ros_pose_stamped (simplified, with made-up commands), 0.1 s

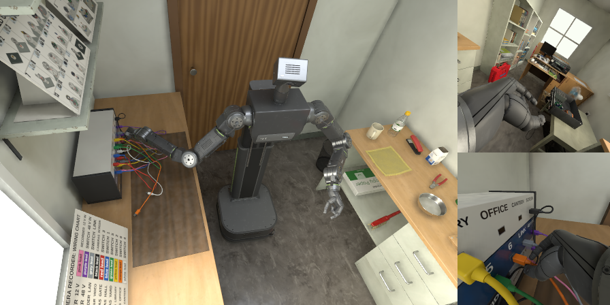R -156 -790 125, 0 -67 -75, -99 -8 8, 6, tips 12 26 105, 13 52 106, 6 36 62, -9 34 55, -18 32 50. L 501 180 202, 56 -74 -37, -76 -64 11, 13, tips 13 -21 104, 13 -57 105, 5 -36 63, -8 -34 55, -18 -33 50. Base. Camera 973 -462 1282, -63 17 -76, 17 98 8
right_pose: {position: {x: -0.1561, y: -0.7895, z: 0.1254}, orientation: {x: 0.697, y: -0.623, z: 0.236, w: 0.267}}
right_gripper: {position: 0.0056}
right_thumb: {thumb_x: 0.0123, thumb_y: 0.0258, thumb_z: 0.1045}
right_index: {index_x: 0.0129, index_y: 0.0516, index_z: 0.1057}
right_middle: {middle_x: 0.0056, middle_y: 0.0364, middle_z: 0.0621}
right_ring: {ring_x: -0.0085, ring_y: 0.0341, ring_z: 0.0552}
right_little: {little_x: -0.0184, little_y: 0.0325, little_z: 0.0496}
left_pose: {position: {x: 0.5011, y: 0.1805, z: 0.2022}, orientation: {x: 0.764, y: -0.322, z: 0.485, w: 0.278}}
left_gripper: {position: 0.0129}
left_thumb: {thumb_x: 0.0128, thumb_y: -0.0212, thumb_z: 0.1042}
left_index: {index_x: 0.0127, index_y: -0.0571, index_z: 0.1052}
left_middle: {middle_x: 0.0054, middle_y: -0.0363, middle_z: 0.0626}
left_ring: {ring_x: -0.0083, ring_y: -0.0339, ring_z: 0.0553}
left_little: {little_x: -0.0182, little_y: -0.0331, little_z: 0.0501}
base: {forward: 0.0000, left: 0.0000, turn_left: 0.000}

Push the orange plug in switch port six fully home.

right_pose: {position: {x: -0.1561, y: -0.7895, z: 0.1255}, orientation: {x: 0.697, y: -0.623, z: 0.236, w: 0.267}}
right_gripper: {position: 0.0000}
right_thumb: {thumb_x: 0.0122, thumb_y: 0.0308, thumb_z: 0.1047}
right_index: {index_x: 0.0139, index_y: 0.0455, index_z: 0.1057}
right_middle: {middle_x: 0.0056, middle_y: 0.0363, middle_z: 0.0622}
right_ring: {ring_x: -0.0086, ring_y: 0.0343, ring_z: 0.0549}
right_little: {little_x: -0.0182, little_y: 0.0325, little_z: 0.0496}
left_pose: {position: {x: 0.5011, y: 0.1804, z: 0.2022}, orientation: {x: 0.764, y: -0.321, z: 0.485, w: 0.278}}
left_gripper: {position: 0.0133}
left_index: {index_x: 0.0126, index_y: -0.0569, index_z: 0.1052}
left_middle: {middle_x: 0.0053, middle_y: -0.0371, middle_z: 0.0619}
left_little: {little_x: -0.0180, little_y: -0.0333, little_z: 0.0492}
base: {forward: 0.0000, left: -0.0002, turn_left: 0.001}
